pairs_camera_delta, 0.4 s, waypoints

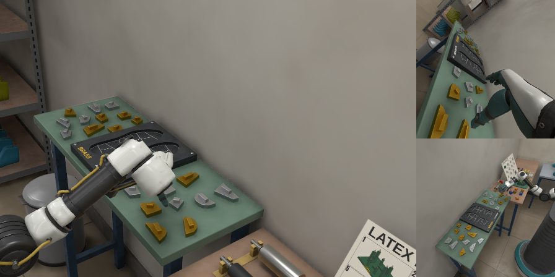R -124 116 1169, 16 56 81, -28 -76 59, 96, tips 15 -12 123, 21 106 124, 4 106 125, -13 107 122, -28 104 102. Base. Camera 829, 7 -86 -50

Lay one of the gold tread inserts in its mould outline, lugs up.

position x=+5 y=+36 z=-25 rotation rx=-14.5 ry=-4.7 rz=-9.5 thumb thumb_x=+0 thumb_y=+0 thumb_z=+0 index index_x=+0 index_y=+0 index_z=+0 ring ring_x=+0 ring_y=+0 ring_z=+0
